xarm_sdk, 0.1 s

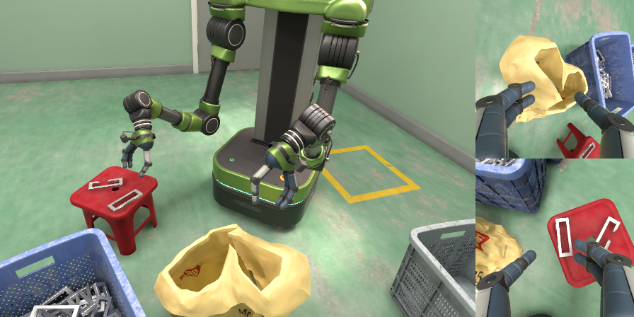R 569 -315 402, 40 -12 -91, -18 -98 5, 58, tips 0 -38 146, 12 37 147, -12 37 147. L 630 216 538, 48 -1 -88, 64 -67 36, 60, tips 0 39 145, 12 -38 146, -12 -38 146. Camera 1189 381 1053, -75 -35 -56, -45 89 5
right.set_servo_cartesian([568.8, -314.5, 402.0, 177.0, -24.2, -9.4])
right.set_gripper_position(390)
right.move_thumb(0.0, -37.6, 145.7)
right.move_index(11.5, 37.3, 147.1)
right.move_middle(-11.5, 37.3, 147.1)
left.set_servo_cartesian([630.0, 215.7, 538.3, 157.6, -18.8, 51.3])
left.set_gripper_position(402)
left.move_thumb(0.0, 38.7, 145.2)
left.move_index(11.5, -37.9, 146.4)
left.move_middle(-11.5, -37.9, 146.4)

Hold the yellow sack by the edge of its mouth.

right.set_servo_cartesian([569.2, -314.6, 382.3, 177.0, -24.3, -9.4])
right.move_thumb(0.0, -37.9, 145.7)
right.move_index(11.5, 37.3, 147.2)
right.move_middle(-11.5, 37.3, 147.2)
left.set_servo_cartesian([629.5, 215.5, 518.5, 157.6, -18.8, 51.3])
left.set_gripper_position(404)
left.move_index(11.5, -38.3, 146.4)
left.move_middle(-11.5, -38.3, 146.4)
